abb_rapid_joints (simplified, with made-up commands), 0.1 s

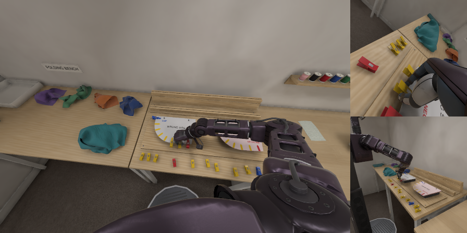R joints 48 53 -86 109 68 -35 -19, 380 -96 53, -1 1 -100, 31 95 0, 6, tips 13 24 105, 13 49 106, 5 37 56, -8 35 50, -18 34 45. Torso joints 768. Base. Head -12 53. Camera 123 -18 673, 58 -12 -80, -21 -98 0
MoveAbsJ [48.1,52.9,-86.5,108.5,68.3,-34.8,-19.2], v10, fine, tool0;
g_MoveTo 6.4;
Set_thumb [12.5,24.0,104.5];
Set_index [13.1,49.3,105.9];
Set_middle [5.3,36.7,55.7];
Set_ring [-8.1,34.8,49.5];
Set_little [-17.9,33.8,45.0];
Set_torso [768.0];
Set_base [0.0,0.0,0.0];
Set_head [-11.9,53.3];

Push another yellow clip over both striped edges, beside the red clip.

MoveAbsJ [48.1,52.8,-86.5,108.5,68.3,-34.7,-19.2], v10, fine, tool0;
g_MoveTo 0.0;
Set_thumb [12.5,28.0,103.5];
Set_index [13.1,46.3,104.9];
Set_middle [5.2,36.6,56.3];
Set_ring [-8.2,34.5,49.5];
Set_little [-17.2,33.6,45.0];
Set_base [0.0,0.1,0.0];
Set_head [-11.8,53.3];
